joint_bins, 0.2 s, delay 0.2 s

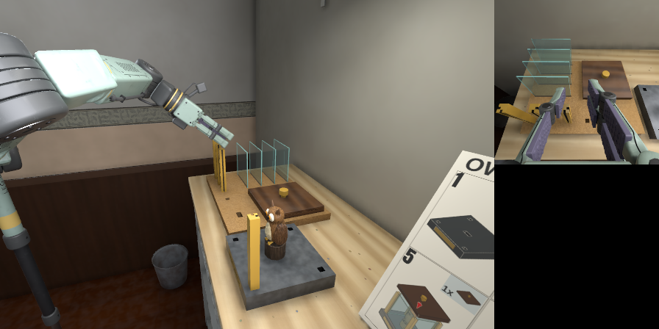R joints 49 108 -75 133 -115 78 82, 716 160 205, 75 14 -64, 18 -98 0, 34. Torso joints 619. Base. Camera 705 -533 378, 11 93 -35, 99 -12 -1

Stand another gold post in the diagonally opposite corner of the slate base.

127 128 127 128 128 128 129 72 128 128 128 128
